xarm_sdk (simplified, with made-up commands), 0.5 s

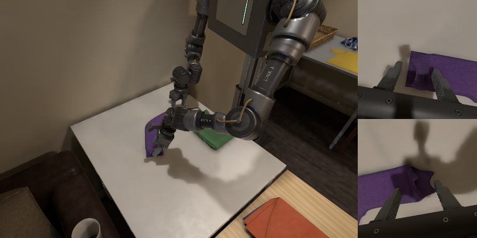R 302 -134 840, 5 -6 -100, -95 -31 -3, 65. L 530 103 841, 43 -15 -89, -32 -95 0, 60. Base. Camera 702 740 1627, -31 -67 -68, -91 42 0
right.set_servo_cartesian([302.3, -134.4, 840.0, -178.4, -4.1, -72.3])
right.set_gripper_position(501)
left.set_servo_cartesian([530.2, 102.6, 841.2, 179.8, -27.3, -18.8])
left.set_gripper_position(460)
base.move(0.0, 0.0, 0.0)

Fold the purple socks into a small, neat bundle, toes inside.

right.set_servo_cartesian([300.5, -133.9, 845.7, -176.4, -4.6, -72.5])
left.set_servo_cartesian([530.0, 178.6, 884.5, 179.9, -26.4, -24.2])
left.set_gripper_position(447)
